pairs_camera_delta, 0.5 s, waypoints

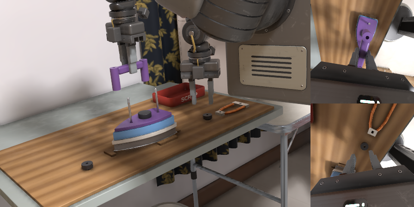R 142 -11 1201, 10 95 31, 96 -1 -29, 40. L -68 -94 1057, 10 94 31, 64 18 -75, 20. Base. Camera 1237, -10 -94 -31

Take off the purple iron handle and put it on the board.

R: position x=-55 y=-54 z=-45 rotation rx=+6.4 ry=+59.5 rz=+19.1 | L: position x=-113 y=+48 z=-36 rotation rx=+0.1 ry=+0.5 rz=-0.1 grip=-19 | base forward=+0 left=+0 turn_left=+0.0
